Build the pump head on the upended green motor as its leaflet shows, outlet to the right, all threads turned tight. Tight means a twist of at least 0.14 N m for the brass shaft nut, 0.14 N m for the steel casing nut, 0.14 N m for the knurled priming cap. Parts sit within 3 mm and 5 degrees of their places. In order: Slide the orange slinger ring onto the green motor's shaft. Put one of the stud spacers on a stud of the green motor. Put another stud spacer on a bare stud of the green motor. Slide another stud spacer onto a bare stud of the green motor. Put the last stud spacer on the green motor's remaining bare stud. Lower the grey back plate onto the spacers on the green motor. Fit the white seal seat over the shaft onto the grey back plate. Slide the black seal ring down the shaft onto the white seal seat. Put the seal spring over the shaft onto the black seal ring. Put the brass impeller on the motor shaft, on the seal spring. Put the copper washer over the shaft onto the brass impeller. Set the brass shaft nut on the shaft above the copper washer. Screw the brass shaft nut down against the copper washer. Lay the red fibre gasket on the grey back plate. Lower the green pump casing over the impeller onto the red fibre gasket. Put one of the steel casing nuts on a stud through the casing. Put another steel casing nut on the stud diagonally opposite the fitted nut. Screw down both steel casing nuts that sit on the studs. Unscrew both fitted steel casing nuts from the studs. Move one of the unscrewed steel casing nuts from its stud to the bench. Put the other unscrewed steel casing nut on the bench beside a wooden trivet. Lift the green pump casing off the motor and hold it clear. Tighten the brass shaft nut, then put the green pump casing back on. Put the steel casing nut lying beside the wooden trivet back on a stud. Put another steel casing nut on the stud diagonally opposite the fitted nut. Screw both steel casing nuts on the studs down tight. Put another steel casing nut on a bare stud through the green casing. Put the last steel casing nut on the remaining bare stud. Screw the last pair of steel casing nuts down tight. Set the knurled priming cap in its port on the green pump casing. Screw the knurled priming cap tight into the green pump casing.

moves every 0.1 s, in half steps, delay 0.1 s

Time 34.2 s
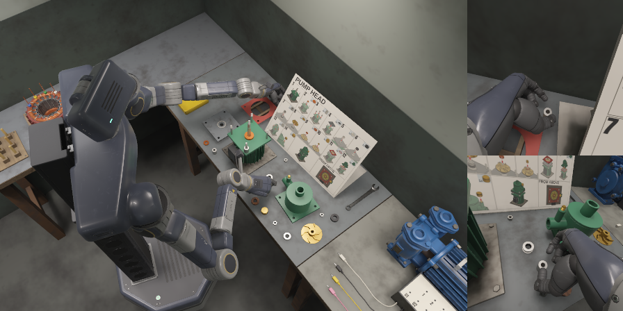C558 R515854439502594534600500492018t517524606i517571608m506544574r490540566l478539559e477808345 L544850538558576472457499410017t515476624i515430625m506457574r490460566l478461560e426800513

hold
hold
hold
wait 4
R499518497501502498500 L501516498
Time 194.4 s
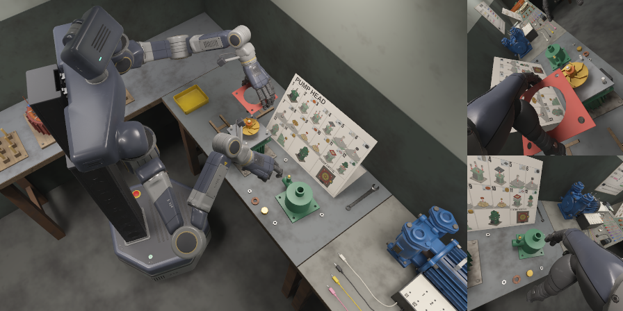C558 R513799424497599514599505485096t515488623i524605624m506606625r490540566l479539559e457772352 L509800504501600499442501581096t516524616i521383618m505384620r488383615l472392600e435784558

L475518408500502500500
L479536425
L486548454500500500500e498520484
L492548482
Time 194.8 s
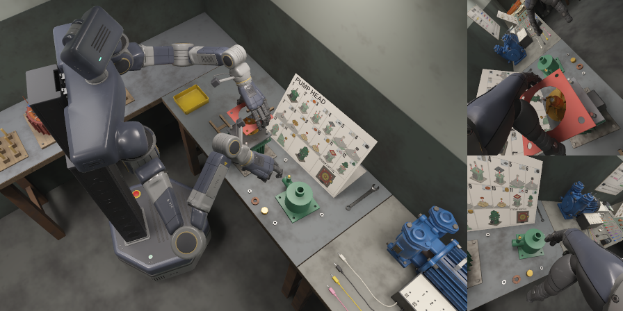C558 R513799423497599514599505485096t515488623i524605624m506606625r490540566l479539559e457773352 L505804483501600499443501582096t516524616i521383618m505384620r488383615l472392600e439787551

L496530498
L497510501
L497500501500500500500
hold
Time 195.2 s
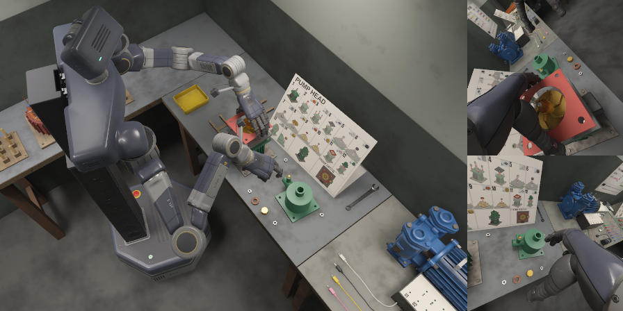C558 R513799424497599514599505485096t515488623i524605624m506606625r490540566l479539559e457773352 L504811481501600499442501582096t516524616i521383618m505384620r488383615l472392600e437790550

hold
hold
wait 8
Lt497499500i501506502m500503501r500502501
hold
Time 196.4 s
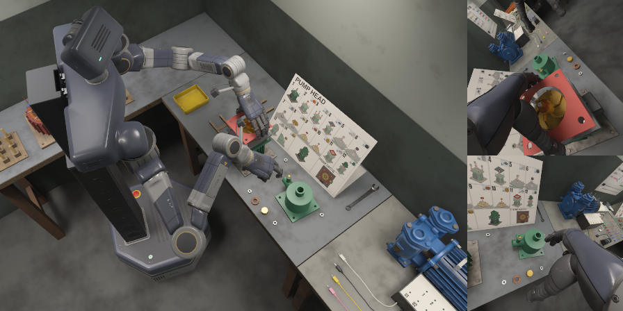C558 R513799424497599514599505485096t515488623i524605624m506606625r490540566l479539559e457773352 L504811481500600499442501582096t516524616i521383618m505384620r488383615l472392600e437790550

L497514503496500500500
L498534504491500501500
L498538504493500501500
L498528504t500499501i499506503
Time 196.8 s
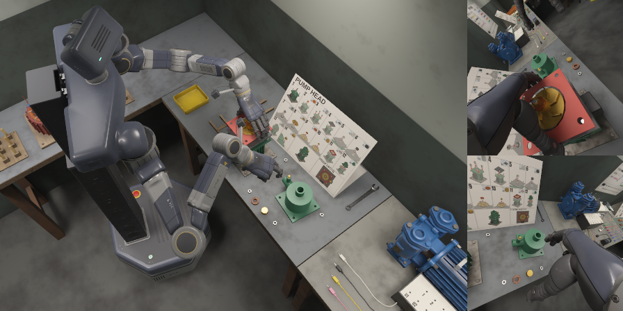C558 R513799424497599514599505485096t515488623i524605624m506606625r490540566l479539559e457773352 L504815481500600496442503582096t515524615i522383618m505384620r488383615l472392600e435793550

L499528502
L497536501
L497530501
L497512501498500499500
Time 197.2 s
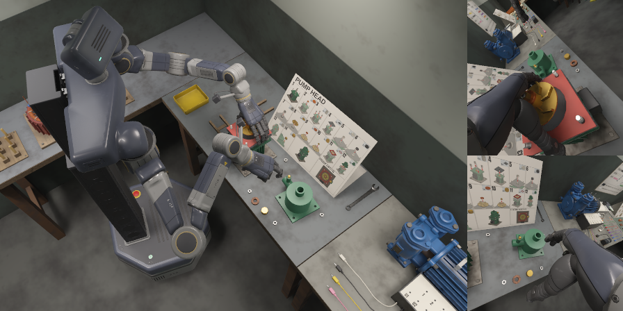C558 R513799423497599514599505485096t515488623i524605624m506606625r490540566l479539559e457773352 L504822481500600495442504582096t516524616i521383618m504384620r488383615l472392599e432797549

hold
hold
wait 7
Lt499498500i500505502l499502502
hold
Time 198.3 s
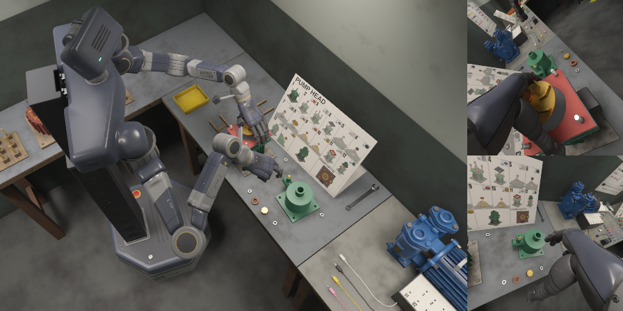C558 R513799423497599514599505485096t515488623i524605624m506606625r490540566l479539559e457773352 L504823481500600494443505582096t516524616i521383618m504384620r488383615l472391599e431798549

hold
hold
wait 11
R513510501497508501500t500513502i500489501m500493500 Lt499499501i500503502m500502501r500501501l500502501
R528520501496518500500t500518502i500484501m500488500 Lt499500500i500501500m500501500r500501500l500501500
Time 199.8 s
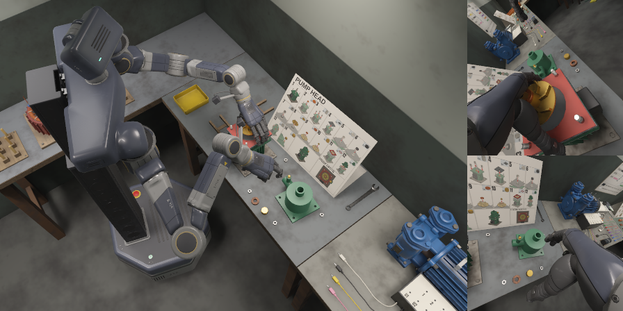C558 R513799423497599514599505485096t515488623i524605624m506606625r490540566l479539559e457773352 L504823481500600495443505582096t516524616i521383618m504384620r488383615l472391599e431798549

R536528502496526500500t500516501i500486501m500488500 Lt499501499i500499499m500499499r500499499l500498499
R543532500496528500500t500512500i500487500m500488500 L498496504t498503498i500498498m500498498r500498498l499497498
R546534499496530500500t500513500i500488500m500488500e537502530 L496472500t498504497i500497497m500496497r500496497l498495496
R544534498494530500500t500508500i500490500m500488500e538500533 L487444495499498502500t501506496i500494496m500493495r500494496l498494496
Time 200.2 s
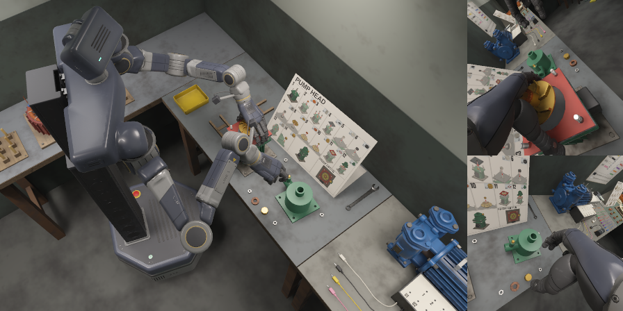C558 R521805423498599511595505469067t515507624i524587626m506591625r490540566l479539559e463774357 L504823481500600495443504582096t515525615i521381616m504382619r488381614l474391599e431798549

R544532498494530500500t500505500i500495500m500490500e537504537 L463444479497492503500t501504498i500496497l498488489
R543534500496528500500t500502500m500495500e534506538 L440460463497488503500m500497497
R543534500494528500500i500498500m500499500 L420488452496484505500m500500499r500499499l499495495
R544532498494530500500t500512498i500493499m500495499r500500497l500500498 L413512448494482504500e467538491
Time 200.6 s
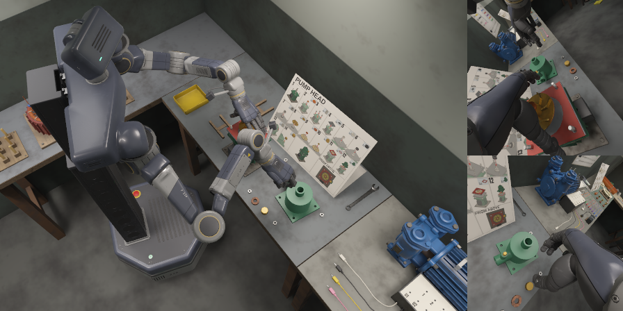C558 R531813423499600508585505448047t515516624i524577625m506578625r490540566l479539559e471774365 L497813477499600493438504579096t515531612i521376612m504375614r487376610l471380590e432796550

R546532499494530500500t500503500i500498500m500498500r500500499l500499500 L410524446493482506500e461542484
R546534499494530500500t500498500i500502500l500500501 L412524445493482506500e460544475
R545534501496528500500r500500501 L416528442491478505500e457548467
R541532499496528500500 L421534440491476505500e452550459
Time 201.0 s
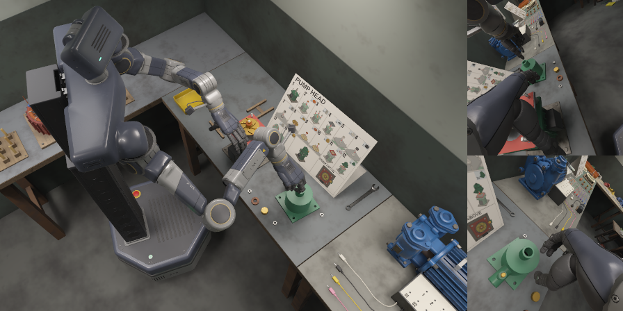C558 R542820422500600503571502430040t515520624i524574625m506576625r490540565l479539559e478775374 L478817464496599488428506569096t515531612i521376612m504376613r487375610l471379589e424805546

R535524499496522498500i500501500 L434538439489472506500e450548454
R524516499496516498500 L449544438489470506500
R511508500 L462558446490472504500
L472570458490476503500
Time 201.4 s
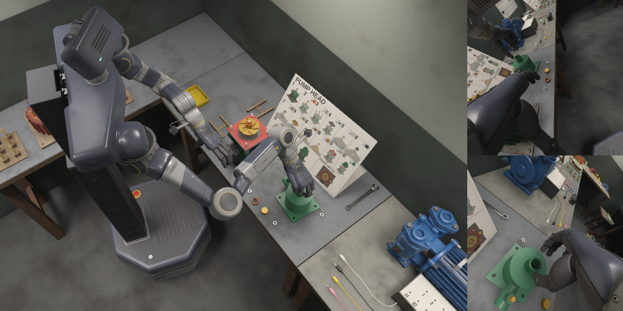C558 R550827422500600500558500418044t515517624i524577625m506576625r490540566l479539560e483776384 L463827449495598478413507550096t515531612i521376612m504376613r487375610l471379589e409818533

L484568476495484502500
R497498501 L493556491e450512486
L498534499e475504498
R499500502500502500500 Le491502501
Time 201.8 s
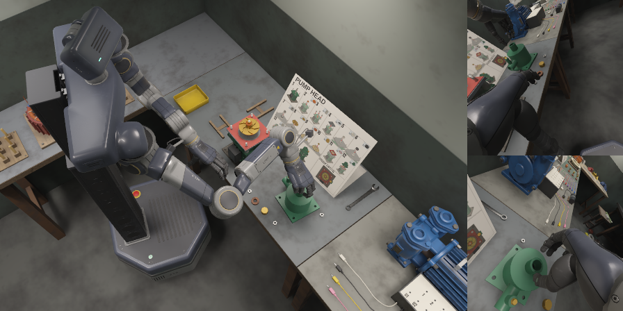C558 R550827422500600500558500419044t515517624i524577625m506576625r490540566l479539560e483776384 L461839444496597475409507541096t515531612i521376612m504376613r487375610l471379589e399822529

L497500501
hold
hold
hold
L497500503
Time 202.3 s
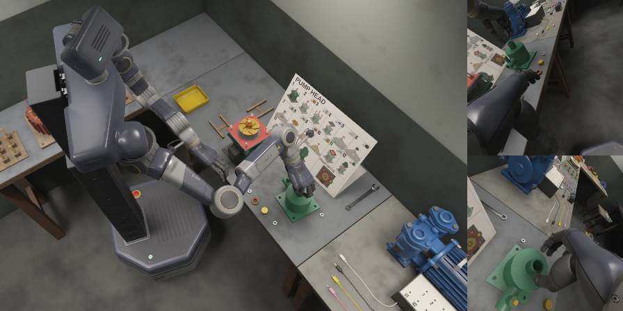C558 R550827422500600500557500418044t515517624i524577625m506576625r490540566l479539560e483776384 L461841444496597475409507541096t515531612i521376612m504376613r487375610l471379589e397822529

hold
hold
hold
R497520501
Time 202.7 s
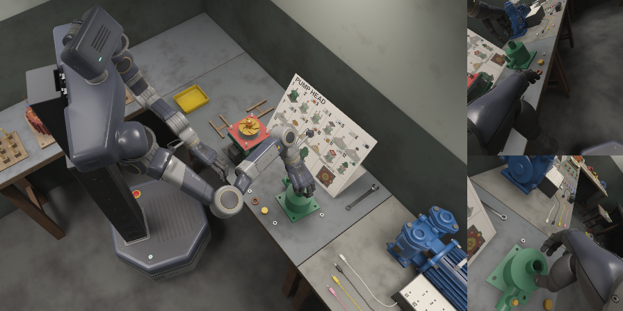C558 R550827422500600500557500418044t515517624i524577625m506576625r490540566l479539560e483776384 L461841444496597475409507541096t515531612i521376612m504376613r487375610l471379589e397822529

R495544502t500504500i500496500m500496500
R495546502t500505500i500495500m500495500 L499500502
R497536501m500495500
R497520501t500504500i500496500m501495500
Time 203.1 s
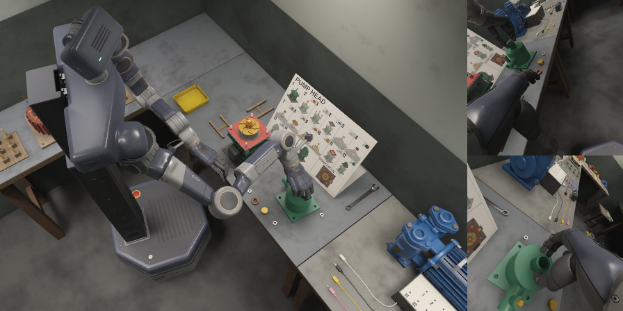C558 R550834422500600500557500418038t515520624i524573625m506573625r490540566l479539560e482780385 L461841444496597475409507541096t515531612i521376612m504376613r487375610l471379589e397822529

Rt500503500i500496500m501495500
Rt500503500i500496500m500495500
Rt500504500i500496500m499500500
Rt500505499i500498500m500497499
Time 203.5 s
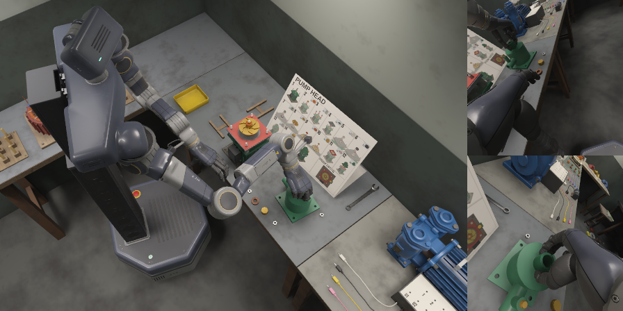C558 R550837422500600500557500418030t515524624i524568625m506568626r490540566l479539560e482781386 L461841444496597475409507541096t515531612i521376612m504376613r487375610l471379589e397822529

Rt501518495i499492498m500491496r500500498l500500498
Rt502524492i498488496m500487495r500500497l501500497
Rt502523493r500500497 Lt500498501i499503502m500507502r500502501
Rt502523493i498488497m499486496r500500497l501501497 Lt501493505i496508506m500537504r500524507l500508507
Rr500500497 Lt501488508i495514509m501568485r500564497l503540518
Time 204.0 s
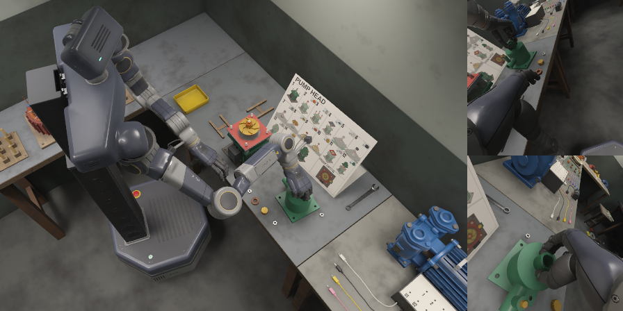C558 R550837422500600500557500418026t515526624i523567625m506567625r490540562l479540556e482781386 L461841444496597475409507541096t515528614i520379615m504390617r487383613l471382591e397822529

Rr500500497l500500498 Lt498485509i496515509m502565465r502574470l507572500
Rm500487495r500500497l500500498 Lt501488506m501538461r503552454l507567465
Lt501493503m501512477l504535457
Rr500501497l500501498 Lt500498501i499502501r501504486
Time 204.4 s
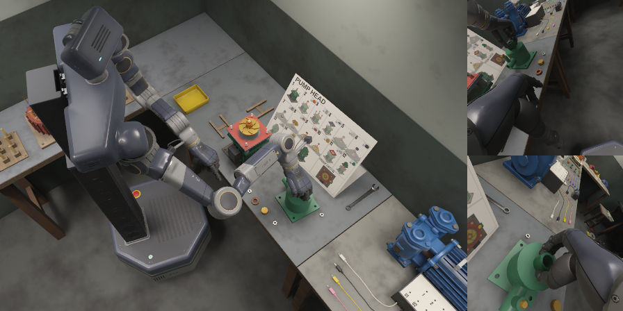C558 R550837422500600500557500418026t515526624i523567625m506567626r490540559l479540554e482781386 L461841444496597475409507541074t516513623i516393623m506455580r490458577l478460577e397822529

Lm500501497r500501493l501500491
R497494501 Lr500500495
R497480501r500501499l500501499 Ll500500498
R497460501t503526491i499487496e507478494 Ll500500499
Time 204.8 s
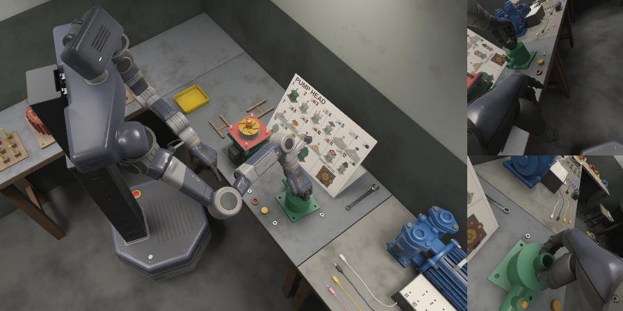C558 R550837422500600500557500418026t515526624i523567625m506567626r490541557l478541552e482781386 L461841444496597475409507541072t515513623i515395624m506457575r490460567l479461560e397822529

R499436502499498497500t503529490i498486496m499485494r499501499l500501499e510468491
R496416505499496497500t503532488i498484495m499484493r499502499e512466492
R494410510500490500500t503534486m500483492e512464492
R495412517500484500500i498484494e511462494
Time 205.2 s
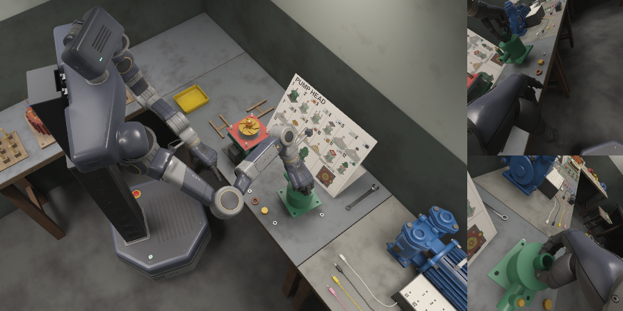C558 R550824422501600500559499419025t516526624i524566625m505566626r490543556l478542551e483776384 L461841444496597475409507541072t515513623i515395624m506457575r490460566l479461560e397822529

R494426526500476500500e507470494
R492440531500470500500e505474493
R490456535500464500500e503478493
R491464537500462500500e501482492
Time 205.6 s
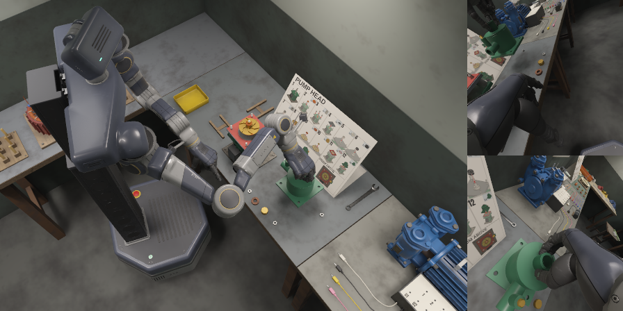C558 R549810428501600500574499432025t516526624i524566625m507566626r490543556l478542551e485769382 L461841444496597475409507541072t515513623i515395624m506457575r490460566l479461560e397822529

R491468539500462500500e500486494
R491468537500464500500e500488494
R489468537500464500500e500488494
R489470537500462500500e500486494
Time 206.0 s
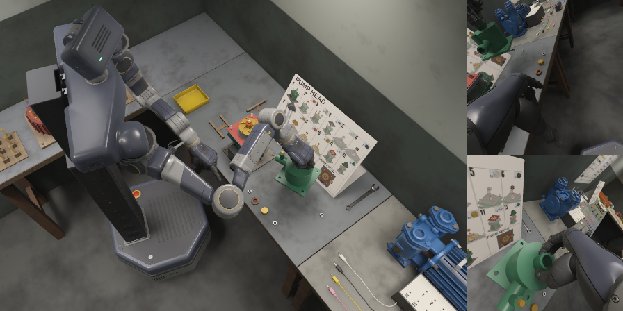C558 R548805436500600499590500456025t516526624i524566625m507566626r490543556l478542551e485766380 L461841444496597475409507541072t515513623i515395624m506457575r490460566l479461560e397822529

R491468537500462500500e502486496
R491468537502464501500e503486499
R491468539502464501500e501492498
R491468539501462498500e502490501
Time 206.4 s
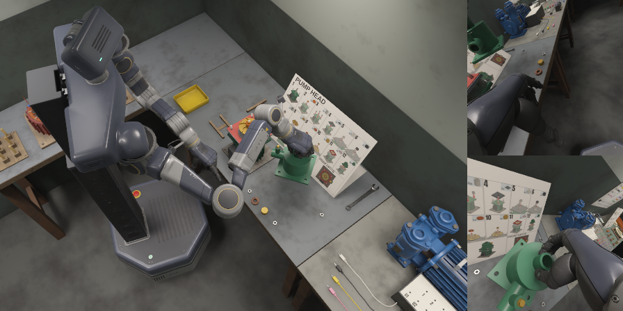C558 R546799445500600500599500486025t516526624i524566625m507566626r490543556l478542551e485763379 L461841444496597475409507541072t515513623i515395624m506457575r490460566l479461560e397822529

R489468539501462498500e503486499
R489468537500464500500
R489468537500464500500
R491468539500462500500
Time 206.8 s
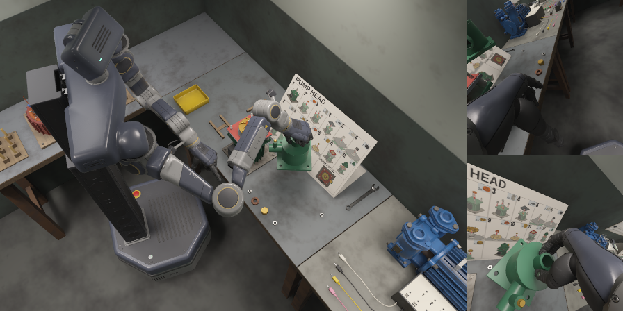C558 R545794452500600499599500511025t516526624i524566625m507566626r490543556l478542551e485761379 L461841444496597475409507541072t515513623i515395624m506457575r490460566l479461560e397822529

R489468537500462500500
R488468536502464501500
R485468537502464501500e505492509
R483468536500462500500e506490511
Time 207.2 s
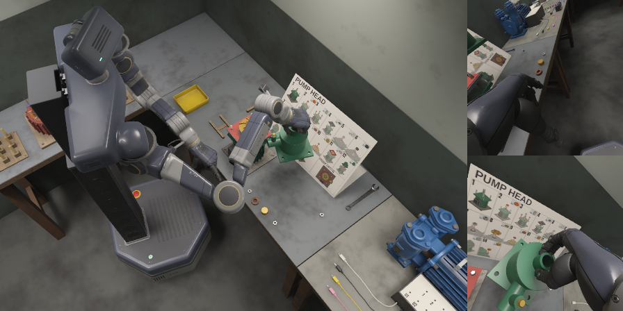C558 R542788461500600500591500542025t516526624i524566625m507566626r490543556l478542551e486760381 L461841444496597475409507541072t515513623i515395624m506457575r490460566l479461560e397822529

R481468536500462500500e506490511
R480470533500464500500e507492514
R478468534500464500500e507492514
R476468533500462500500e508490516
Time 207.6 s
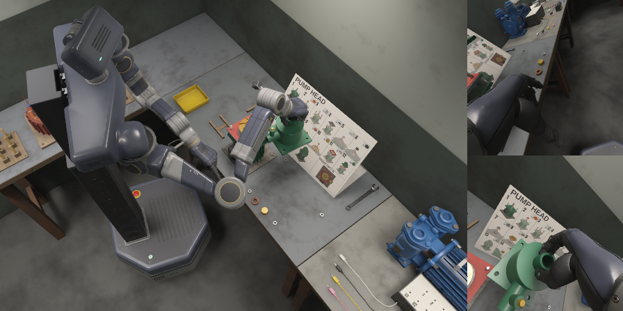C558 R539784467500600500578500563025t516526624i524566625m507566626r490543556l478542551e487758383 L461841444496597475409507541072t515513623i515395624m506457575r490460566l479461560e397822529

R474468533500462500500e507494516
R472468532500464500500e508492518
R468470530500464500500e509492521
R466470530500464500500e509490521
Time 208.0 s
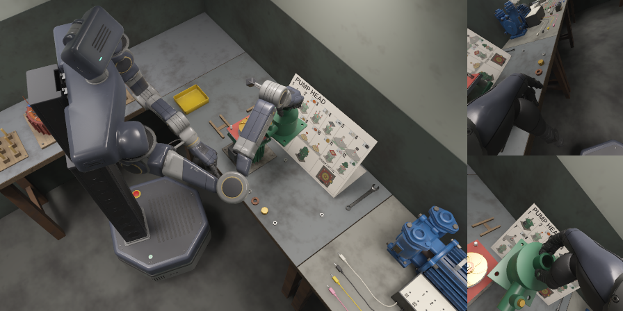C558 R534778474501600500557500582025t516526624i524566625m507566626r490543556l478542551e489757387 L461841444496597475409507541072t515513623i515395624m506457575r490460566l479461560e397822529

R464468531499462502500
R465468529499462502500
R463468528500464500500
R463468528500464500500
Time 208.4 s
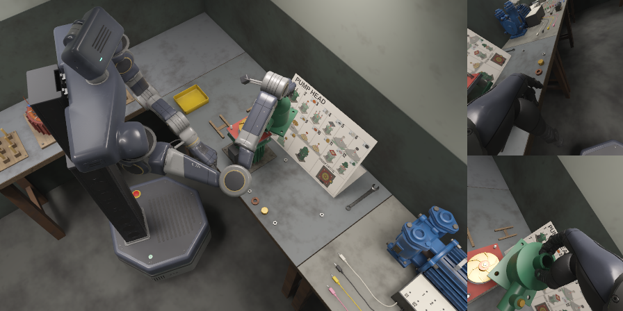C558 R527773480500600499532500595025t516526624i524566625m507566626r490543556l478542551e491755392 L461841444496597475409507541072t515513623i515395624m506457575r490460566l479461560e397822529

R463468528500462500500
R464470531500462500500
R465470529500464500500e508482538
R463468528500464500500e507482537
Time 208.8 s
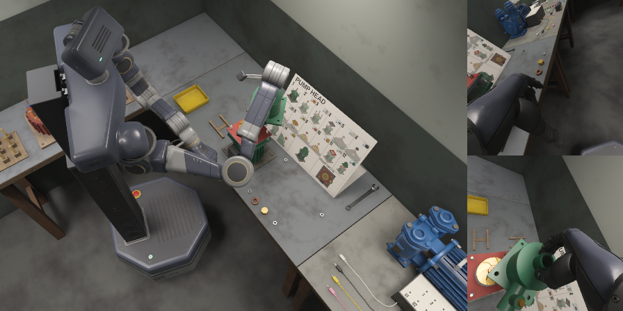C558 R520768487501600500504500600025t516526624i524566625m507566626r490543556l478542551e493754399 L461841444496597475409507541072t515513623i515395624m506457575r490460566l479461560e397822529

R463468528500464500500e506480539
R463470528499462502500e508482544
R465470529499462502500e502480548
R465470529500464500500e503474551
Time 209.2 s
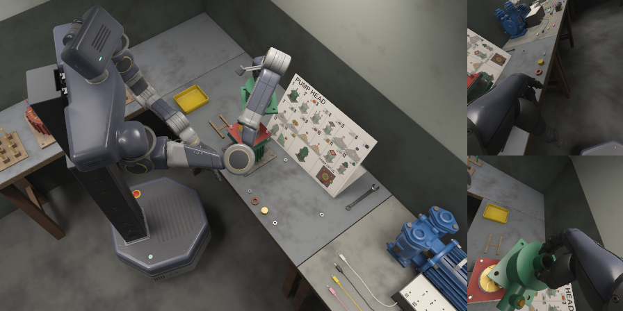C558 R513762492500600500476500597025t516526624i524566625m507566626r490543556l478542551e494750407 L461841444496597475409507541072t515513623i515395624m506457575r490460566l479461560e397822529

R463468528498464499500
R463470528500464500500
R463480528500464500500
R466492525500466500500
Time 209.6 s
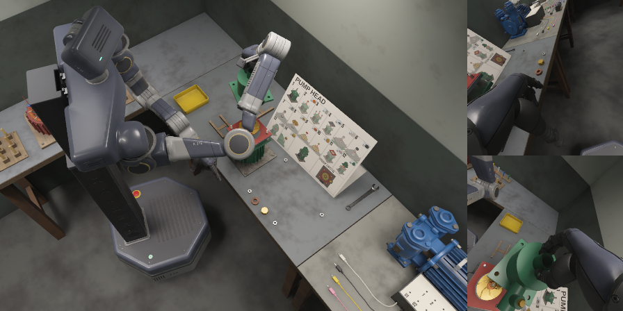C558 R506757499500600500450500587025t516526624i524566625m507566626r490543556l478542551e494745417 L461841444496597475409507541072t515513623i515395624m506457575r490460566l479461560e397822529

R473514519500472500500
R480534513500480500500
R486548507498488499500e498528504
R492550503498494499500e500524496
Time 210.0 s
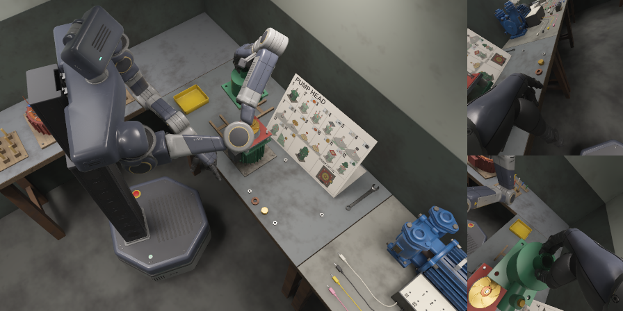C558 R501763503500600500435500576025t516526624i524566625m507566626r490543556l478542551e493747424 L461841444496597475409507541072t515513623i515395624m506457575r490460566l479461560e397822529

R496544500
R496532498
R496514498
R496500498
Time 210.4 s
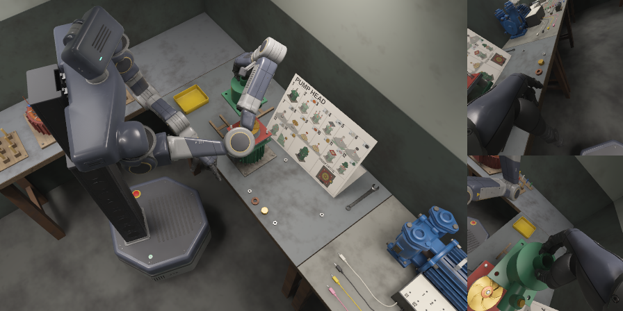C558 R500773503500600499433501575025t516526624i524566625m507566626r490543556l478542551e493754423 L461841444496597475409507541072t515513623i515395624m506457575r490460566l479461560e397822529

hold
hold
hold
hold
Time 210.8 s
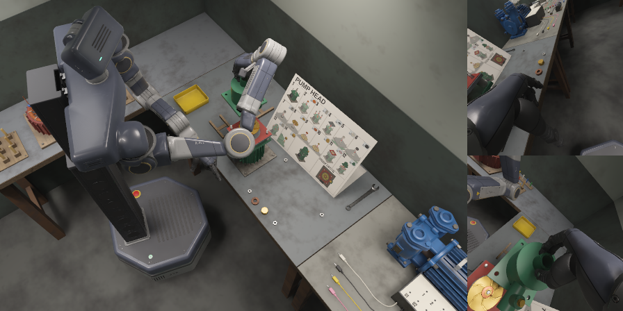C558 R500773503500600499433501575025t516526624i524566625m507566626r490543556l478542551e493754423 L461841444496597475409507541072t515513623i515395624m506457575r490460566l479461560e397822529

R496492498
hold
hold
hold
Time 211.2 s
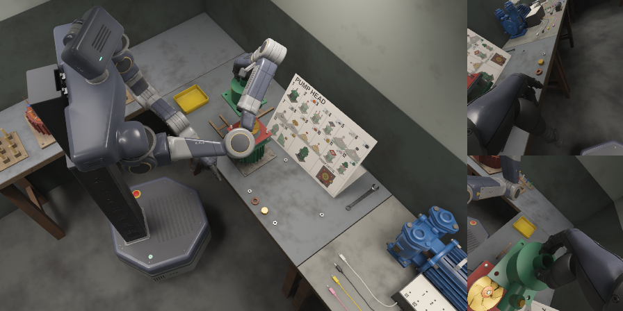C558 R500773503500600499433501575025t516526624i524566625m507566626r490543556l478542551e493754423 L461841444496597475409507541072t515513623i515395624m506457575r490460566l479461560e397822529

R499494482
R504494465500498500500
R507494445500496500500
R508494432
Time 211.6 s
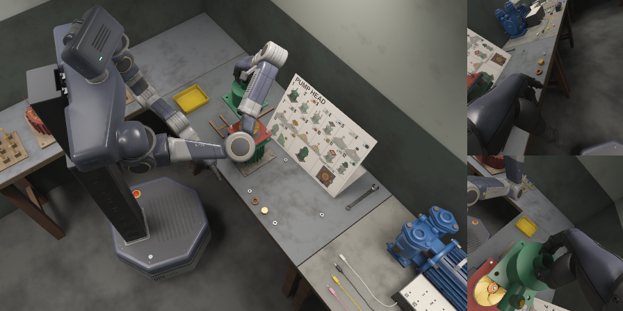C558 R501773498500600500433500574025t516526624i524566625m507566625r490543556l478542551e494755420 L461841444496597475409507541072t515513623i515395624m506457575r490460566l479461560e397822529

R511496425500498500500e500508446
R510500427500496500500e498508447
R508520449e495516459
R502538475
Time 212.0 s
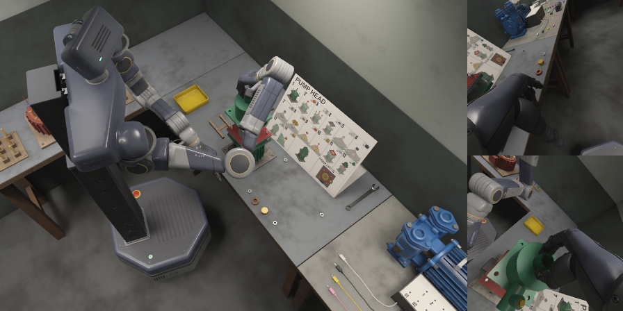C558 R504774483500600500431500572025t516526624i524566625m507566625r490543556l478542551e494758408 L461841444496597475409507541072t515513623i515395624m506457575r490460566l479461560e397822529

R499546493
R498542499
R497536501
R496526500
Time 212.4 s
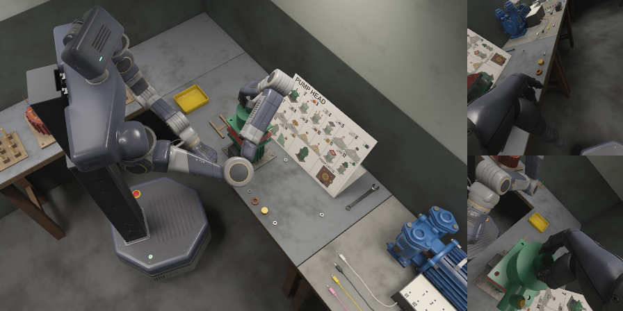C558 R505786481500600500431500572025t516526624i524566625m507566625r490543556l478542551e492766404 L461841444496597475409507541072t515513623i515395624m506457575r490460566l479461560e397822529

R496512498
hold
hold
hold
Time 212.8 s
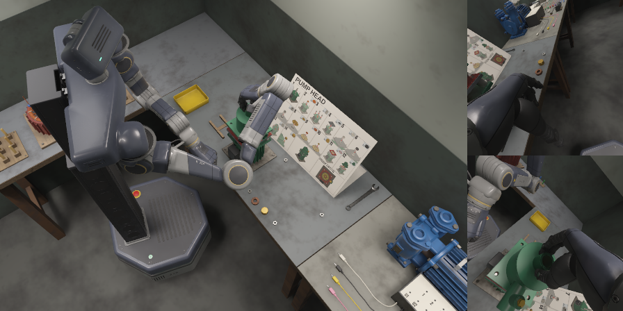C558 R505789480500600500431500572025t516526624i524566625m507566625r490543556l478542551e491767403 L461841444496597475409507541072t515513623i515395624m506457575r490460566l479461560e397822529

hold
R497494503
R497496503
R496500500
R496504500
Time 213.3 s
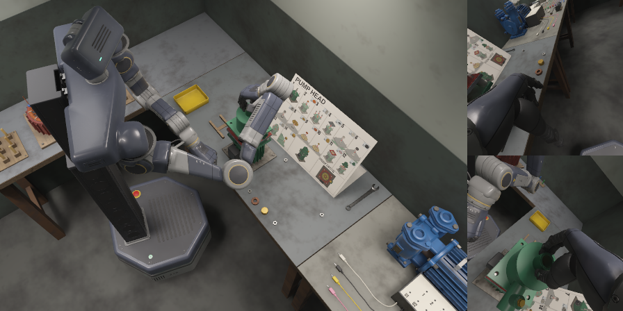C558 R505789481500600500431500572025t516526624i524566625m507566625r490543556l478542551e491768404 L461841444496597475409507541072t515513623i515395624m506457575r490460566l479461560e397822529

R496506500
R497504501
R498500499
hold
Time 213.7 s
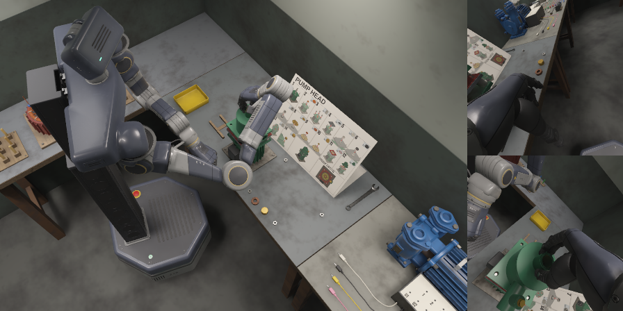C558 R505791481500600500431500572025t516526624i524566625m507566625r490543556l478542551e491769404 L461841444496597475409507541072t515513623i515395624m506457575r490460566l479461560e397822529

hold
hold
R494504500e500498496
R494514500
